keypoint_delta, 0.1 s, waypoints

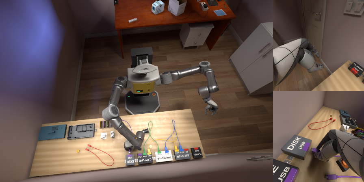R -109 1301 36, 4 93 -37, -100 2 -5, 4, tips 16 37 134, 17 66 135, 7 49 68, -11 47 60. L 604 1094 315, -11 82 -56, -98 0 18, 16, tips 15 -28 134, 16 -74 136, 7 -47 80, -11 -43 71. Base. Camera 1335, -3 89 45, 100 3 0

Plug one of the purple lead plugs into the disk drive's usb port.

R505497494488505510497503510t506510497i501490497m500499501r500500500 L499500500498500500507500499t500500500i500501500m500501499r500500500 B500500500
